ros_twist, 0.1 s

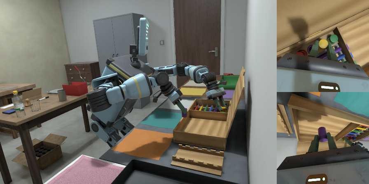R 553 -283 140, 47 27 -84, -50 87 0, 27. L 722 2 62, 42 -34 -84, -64 -77 -1, 27. Base. Camera 784 -1200 495, -45 86 -25, 89 44 -9

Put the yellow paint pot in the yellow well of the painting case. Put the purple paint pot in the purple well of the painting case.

right_twist: {linear: {x: 0.000, y: 0.000, z: 0.000}, angular: {x: 0.00, y: 0.00, z: 0.00}}
right_gripper: {position: 0.023}
left_twist: {linear: {x: -0.001, y: 0.002, z: -0.008}, angular: {x: 0.00, y: 0.00, z: 0.00}}
left_gripper: {position: 0.023}
cmd_vel: {linear: {x: 0.000, y: 0.000}, angular: {z: 0.00}}
